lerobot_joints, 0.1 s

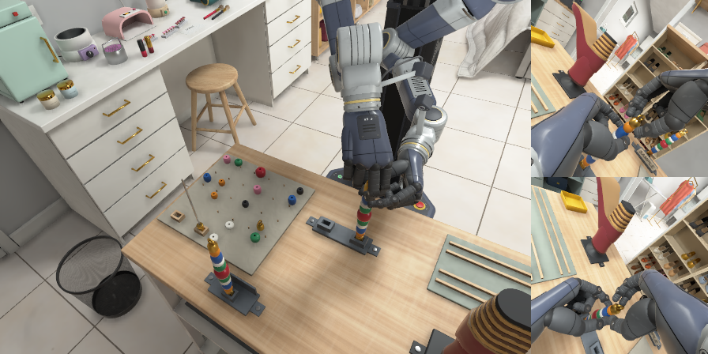R joints -41 55 14 69 -7 -85 -9, 562 125 192, 0 0 -100, 81 58 0, 22, tips 15 29 124, 23 66 125, 6 66 125, -10 41 66, -21 39 60. L joints 94 -44 -63 103 49 -32 -9, 558 129 155, 78 -60 -18, -61 -79 0, 5, tips 15 -33 124, 15 -62 125, 7 -45 63, -10 -43 56, -22 -41 51. Torso joints 556. Base. Camera 992 237 652, -55 -45 -71, -55 83 -9
{"right_j1.pos": -40.9, "right_j2.pos": 54.5, "right_j3.pos": 14.1, "right_j4.pos": 68.7, "right_j5.pos": -7.5, "right_j6.pos": -85.2, "right_j7.pos": -8.8, "right_grip.pos": 23, "right_thumb_x.pos": 14.7, "right_thumb_y.pos": 28.6, "right_thumb_z.pos": 124.1, "right_index_x.pos": 23.4, "right_index_y.pos": 65.7, "right_index_z.pos": 125.2, "right_middle_x.pos": 6.3, "right_middle_y.pos": 65.8, "right_middle_z.pos": 125.5, "right_ring_x.pos": -9.8, "right_ring_y.pos": 40.6, "right_ring_z.pos": 65.9, "right_little_x.pos": -21.3, "right_little_y.pos": 39.1, "right_little_z.pos": 59.8, "left_j1.pos": 94.1, "left_j2.pos": -44.2, "left_j3.pos": -63.3, "left_j4.pos": 102.7, "left_j5.pos": 49.4, "left_j6.pos": -32.0, "left_j7.pos": -9.3, "left_grip.pos": 6, "left_thumb_x.pos": 15.2, "left_thumb_y.pos": -33.1, "left_thumb_z.pos": 124.0, "left_index_x.pos": 15.3, "left_index_y.pos": -62.1, "left_index_z.pos": 124.9, "left_middle_x.pos": 6.6, "left_middle_y.pos": -44.9, "left_middle_z.pos": 62.9, "left_ring_x.pos": -10.2, "left_ring_y.pos": -42.9, "left_ring_z.pos": 56.1, "left_little_x.pos": -21.8, "left_little_y.pos": -41.3, "left_little_z.pos": 50.8, "t1.pos": 556.1, "forward.pos": 0.0, "left.pos": 0.0, "turn_left.pos": 0.0}

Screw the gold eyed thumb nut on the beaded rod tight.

{"right_j1.pos": -37.2, "right_j2.pos": 57.2, "right_j3.pos": 16.1, "right_j4.pos": 64.1, "right_j5.pos": 4.3, "right_j6.pos": -87.7, "right_j7.pos": -29.9, "right_grip.pos": 15, "right_thumb_x.pos": 14.7, "right_thumb_y.pos": 32.6, "right_thumb_z.pos": 124.0, "right_index_x.pos": 23.4, "right_index_y.pos": 61.7, "right_index_z.pos": 125.1, "right_middle_x.pos": 6.3, "right_middle_y.pos": 60.8, "right_middle_z.pos": 125.5, "right_ring_x.pos": -9.8, "right_ring_y.pos": 40.6, "right_ring_z.pos": 65.7, "right_little_x.pos": -21.2, "right_little_y.pos": 39.2, "right_little_z.pos": 59.5, "left_j1.pos": 94.1, "left_j2.pos": -44.3, "left_j3.pos": -63.2, "left_j4.pos": 102.7, "left_j5.pos": 49.3, "left_j6.pos": -32.0, "left_j7.pos": -9.2, "left_grip.pos": 0, "left_thumb_x.pos": 15.3, "left_thumb_y.pos": -46.4, "left_thumb_z.pos": 119.9, "left_index_x.pos": 17.3, "left_index_y.pos": -48.4, "left_index_z.pos": 120.1, "left_middle_x.pos": 6.6, "left_middle_y.pos": -45.0, "left_middle_z.pos": 63.0, "left_ring_x.pos": -10.6, "left_ring_y.pos": -42.4, "left_ring_z.pos": 55.9, "left_little_x.pos": -21.0, "left_little_y.pos": -40.5, "left_little_z.pos": 51.3, "t1.pos": 556.0, "forward.pos": 0.0, "left.pos": 0.0, "turn_left.pos": 0.0}
